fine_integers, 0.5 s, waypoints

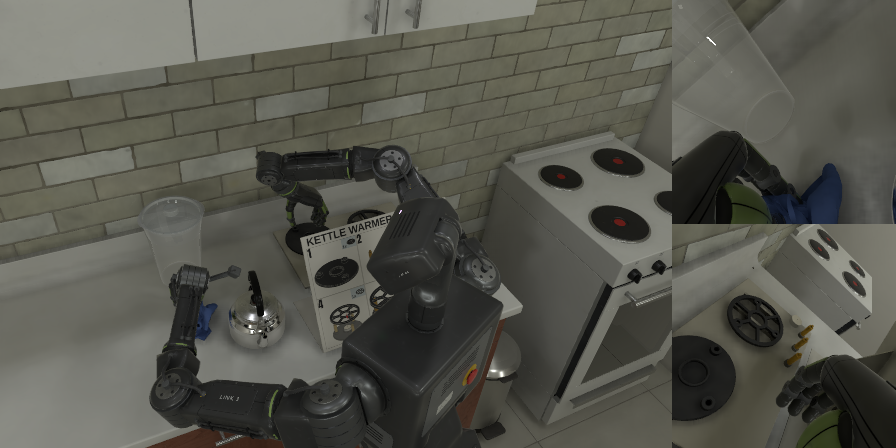R 553 -247 189, 0 4 -100, -36 -93 -4, 46, tips 15 16 124, 21 77 125, 4 77 125, -13 77 122, -28 79 110. L 623 76 47, -1 0 -100, -91 41 1, 0, tips 6 -36 125, 22 -46 124, 4 -57 128, -13 -48 122, -28 -48 109. Base. Camera -308 676 1206, 49 -60 -63, -75 -66 5
55340,-24664,18857,-30473,5739,100,4592,1504,1633,12393,2104,7737,12532,414,7713,12519,-1264,7729,12184,-2764,7948,10958,62328,7577,4674,17061,-26246,-63,42,568,-3636,12472,2173,-4636,12436,395,-5720,12831,-1318,-4849,12195,-2788,-4842,10936,0,0,0

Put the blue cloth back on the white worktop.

54951,-27836,18606,-30628,5773,212,4633,1513,1610,12394,2102,7751,12532,394,7689,12496,-1262,7747,12186,-2771,7964,10957,62287,7624,2731,17101,-26252,-31,0,1568,-5536,11872,2058,-4028,12134,395,-4620,12331,-1273,-4690,12118,-2786,-4842,10937,-5,1,-6
